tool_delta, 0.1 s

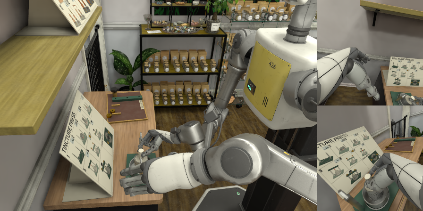R -54 719 722, -66 62 -42, -53 0 85, 7, tips 16 34 134, 17 66 135, 7 49 67, -11 47 60. L -9 437 382, -26 74 62, 92 0 38, 104, tips 9 10 133, 25 -112 135, 6 -113 135, -11 -113 131. Base. Camera 1600, 1 56 83, 100 -2 0

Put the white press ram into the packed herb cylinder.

R496500504500500500493t502520493i503481493m500500500r500499500 L500500500t500500500m500500500
